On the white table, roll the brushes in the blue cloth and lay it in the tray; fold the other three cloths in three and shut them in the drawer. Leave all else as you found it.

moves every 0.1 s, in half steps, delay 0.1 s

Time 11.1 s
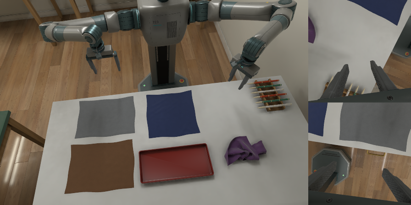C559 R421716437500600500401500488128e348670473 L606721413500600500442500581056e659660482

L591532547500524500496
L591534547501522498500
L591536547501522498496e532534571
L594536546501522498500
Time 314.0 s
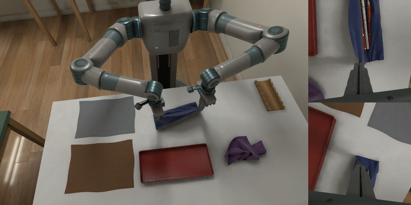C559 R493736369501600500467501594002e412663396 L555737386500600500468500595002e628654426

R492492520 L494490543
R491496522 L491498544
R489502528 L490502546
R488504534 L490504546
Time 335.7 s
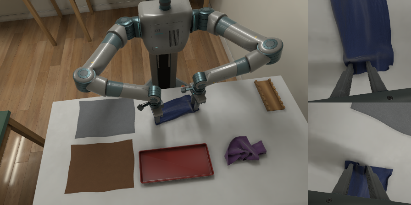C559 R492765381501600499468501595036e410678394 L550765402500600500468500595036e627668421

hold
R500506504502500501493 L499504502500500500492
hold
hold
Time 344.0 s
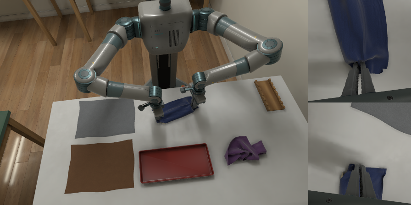C559 R493764382500600500468500595004e410678394 L550764402500600500468500595007e627666421

R501478503 L499478502500500500495
R502476501 L499476502
R502476501 L499476502
R502476501 L499476502
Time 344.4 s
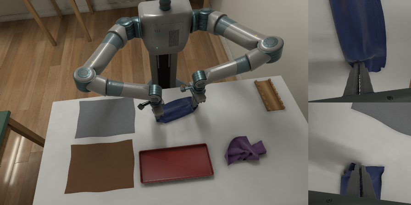C559 R493761382500600500468500595004e410676394 L550761402500600500468500595004e627664422

R501476503 L499478502
R501476503e502484501 L499478502
R499478502e506482500 L499478504
R499480502e506484500 L499478504
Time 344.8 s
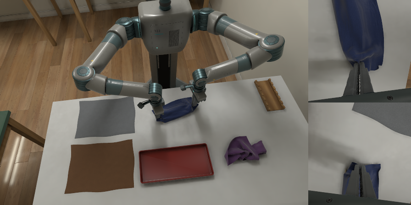C559 R493758382500600500468500595004e410673394 L550758402500600500468500595004e627662422

R499482502e502490501 L499482502
R501484503 L499484502
R501486503 L499488502
L499490502
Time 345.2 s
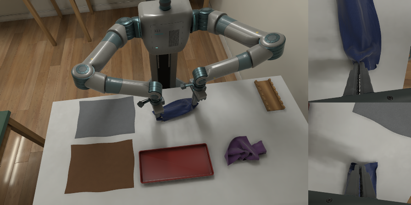C559 R493755382500600500468500595004e410672395 L549755402500600500468500595004e627661423

R499494502 L499494502
hold
hold
hold
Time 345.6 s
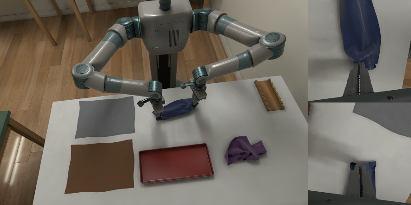C559 R493754382500600500468500595004e410671395 L549754402500600500468500595004e627660423

hold
R499494502 L499494502
R499490502 L499490502
R501484503 L499486502
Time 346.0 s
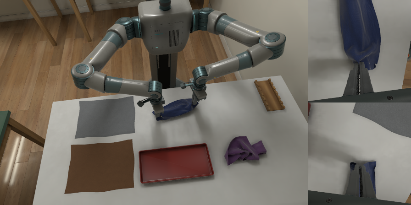C559 R493754382500600500468500595004e410671395 L549754402500600500468500595004e627660423

R501480503 L501484503
R501476503 L501482503
R499476502 L501480503
R499476502 L499478502
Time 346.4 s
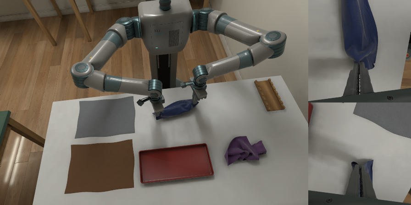C559 R493751382500600500468500595004e410669395 L549752402500600500468500595004e627659424

R499476502 L499478502
R499476502 L499480502
R499478502 L499482502
R499480502 L499484502
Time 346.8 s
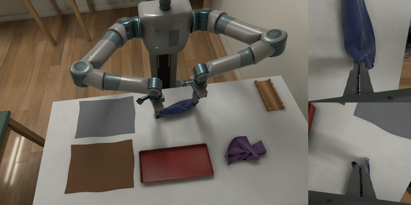C559 R493747382500600500468500595004e410668395 L549749402500600500468500595004e628657424

R501484503 L501486503
hold
hold
hold
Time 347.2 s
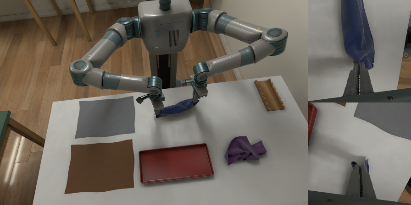C559 R493746382500600500468500595004e410667396 L549747402500600500468500595004e628656425

hold
hold
hold
hold
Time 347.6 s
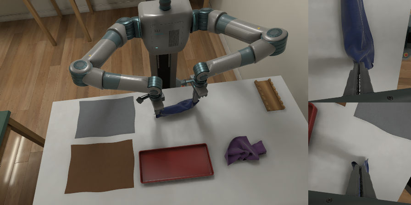C559 R493746382500600500468500595004e410667396 L549747402500600500468500595004e628656425

L499498502
hold
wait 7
R498492499 L499492497
R497486497 L499488493
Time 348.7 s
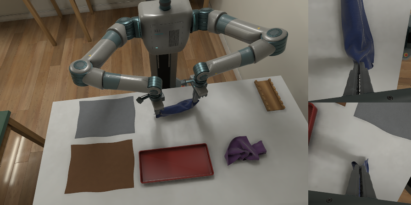C559 R493746382500600500468500595004e410667396 L549747402500600500468500595004e628656425

R497480492 L500482489e497490501
R497478490500502500500 L499480487500502500500e497490501
R498476488 L500476485e496490500
R498474488 L499474482e496490500
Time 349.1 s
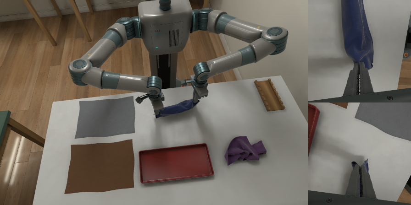C559 R493743380500600500468500595004e410665396 L549744400500600500468500595004e627655425

R497472486500502500500 L499472480498502499500e496490500
R497470486 L498472478e494490500
R496472483498504499500 L498474478498502499500e494492498
R497474481 L499476476500502500500e493494497
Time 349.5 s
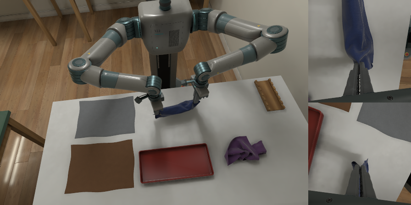C559 R492739377500600500469500595004e410663396 L549740396500600500469500595004e626653425

R497478481 L498480473500504500500
R496482479499502502500 L499484471
R494486476499504502500 L497486469500504500500
R493488474 L498488467
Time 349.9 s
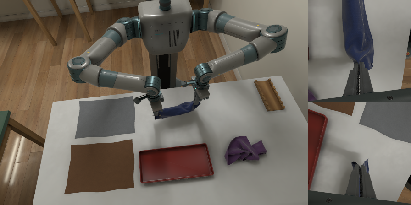C559 R492736374500600500471500596004e410662397 L549738391500600500471500596004e625652424

R494490472500504500500 L498490462498504499500
R492490467500504500500 L496492457498504499500
R492492462498506499500 L493492452498506499500
R490492460498506499500 L493492448
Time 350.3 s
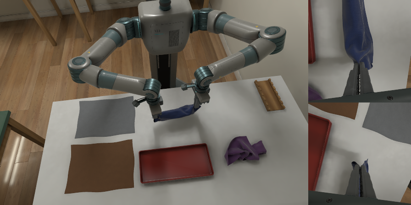C559 R491735368500600500473500596004e410662396 L548736384500600500473500596004e623653422

R490492455498506499500 L493492443500506500500e471506480
R488492454500506500500 L493492441498506499500
R489492452500506500500 L492492439497506501500
R490494451500506500500 L492494439497506501500
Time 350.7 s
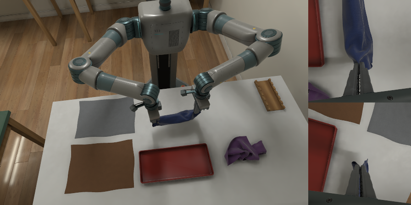C559 R489734361500600500476500597004e411663396 L547736375500600500476500597004e618654419

R490494451498506499500 L492494439499506502500
R492496451497506501500e520498493 L493496441500506500500
R491496453497506501500 L495496444498506499500
R493496454 L494496446498506499500
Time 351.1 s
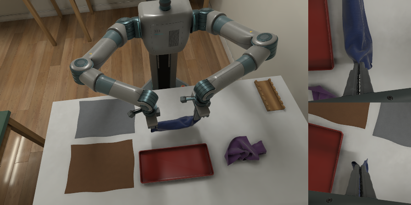C559 R487733353500600500479500598004e413663395 L546735365500600500479500598004e613656416

R494496457498506499500 L496496447
R494496457 L496496447498504499500e463510481
R495496455500506500500 L496498445498504499500e459510479
R495496453 L497498443498506499500
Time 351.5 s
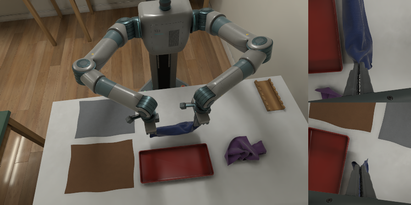C559 R486733345500600500482500598004e416663394 L545735356500600500482500598004e608657413

R495496453500504500500 L497498443
R495498453498504499500 L499498444498504499500
R495498453498504499500 L498498445498504499500
R497498454497504501500 L498496445498504499500
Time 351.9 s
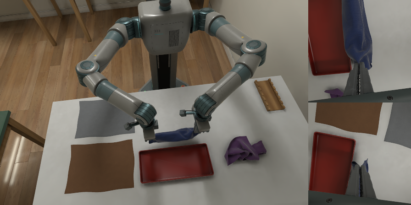C559 R485733337500600500484500599004e420665393 L545735346500600500484500599004e602660410

R498496456497504501500 L497496447498504499500
R497496458497504501500 L499498450498504499500
R498498462500504500500 L499498454
R496498466500504500500 L499498461
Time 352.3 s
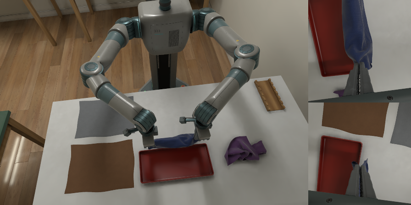C559 R485733330500600500486500599004e425666391 L544735338500600500487500599004e595663407

R498498473 L500496468500502500500
R500496478 L499498476
R499496487 L499498487
hold
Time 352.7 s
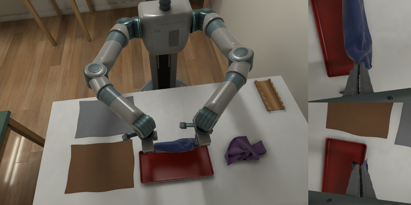C559 R485733325500600500488500599004e428666390 L544735333500600500487500599004e590665406

L500496500498502499500
Le488500497
hold
hold
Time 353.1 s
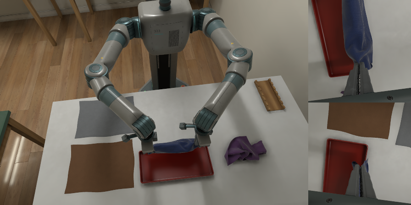C559 R485733325500600500488500599004e429666390 L544735332500600500488500599004e589664406

hold
hold
hold
B505500500
